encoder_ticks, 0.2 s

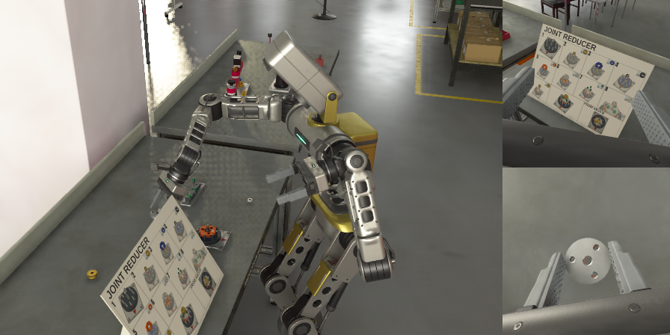R joints 88 29 -99 92 -123 61 62, 580 -83 904, 55 11 -83, 20 -98 0, 49. L joints 17 58 53 143 -101 96 17, 342 358 1211, 95 -11 -29, -14 -98 -10, 110. Torso joints 387. Base. Camera 791 1441 1951, -29 -82 -50, -95 32 2
3049,2381,920,3097,651,2741,2757,49,2237,2706,2649,3670,899,3143,2247,110,387,0,0,2048

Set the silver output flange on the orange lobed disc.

3062,2365,914,3202,619,2806,2866,43,2238,2709,2649,3669,900,3143,2248,110,386,0,0,2048
